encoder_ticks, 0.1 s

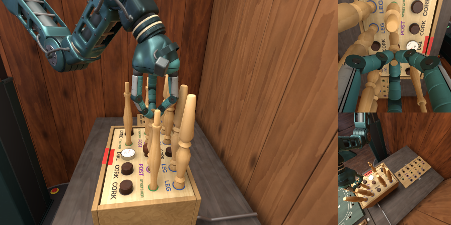R joints 41 48 83 8 -92 170, 515 -363 382, 0 0 -100, -88 48 0, 5, tips 0 -11 152, 8 5 152, -10 6 152. Torso joints 781. Base. Camera 486 -723 557, 16 88 -44, 99 -14 8
2520,2593,2992,2145,1004,3985,5,0,-11,152,8,5,152,-10,6,152,781,0,0,2048

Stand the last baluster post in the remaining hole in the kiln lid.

2520,2575,2985,2145,1029,3981,8,0,7,141,-14,-9,135,12,-8,136,781,0,0,2048
